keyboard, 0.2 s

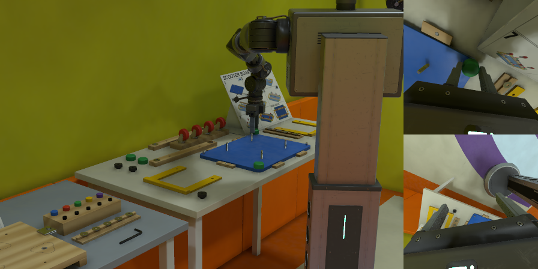R 750 385 2276, 0 100 0, -2 0 -100, 110. L 235 685 2485, 0 100 0, 40 0 91, 39. Base. Camera 727, 0 28 96, 100 0 0

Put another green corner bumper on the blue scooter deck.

L> f5 x10
